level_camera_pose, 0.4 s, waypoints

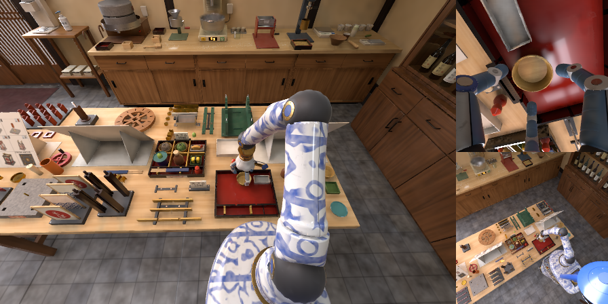R 81 757 475, 2 100 0, -79 2 -62, 79, tips 0 -48 147, 41 24 147, -42 24 146. Base. Camera 825, 0 77 63, 100 0 0
R520689369502600500421502438079t500500500i500500500m500500500 B500500500

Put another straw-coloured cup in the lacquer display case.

R522685369502600500421502439090t500495500i505503500m496503500
